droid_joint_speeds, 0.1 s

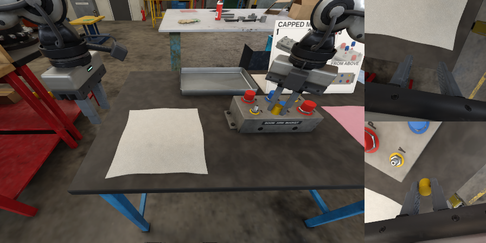R joints 102 58 -88 107 -80 100 -89, 415 -256 140, -1 0 -100, -64 -76 1, 20. L joints 117 52 -101 115 -71 93 -28, 381 199 157, 0 0 -100, -100 0 0, 44. Torso joints 386. Base. Head 0 45. Camera 121 0 381, 71 0 -71, 0 -100 0

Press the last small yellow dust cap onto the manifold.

[-0.08, -0.49, 0.00, -0.78, -0.13, -0.01, -0.30, 1.00, 0.00, 0.00, 0.00, 0.01, 0.00, 0.00, 0.01, 0.60, 0.001, 0.000, 0.000, 0.00, 0.00, 0.00]
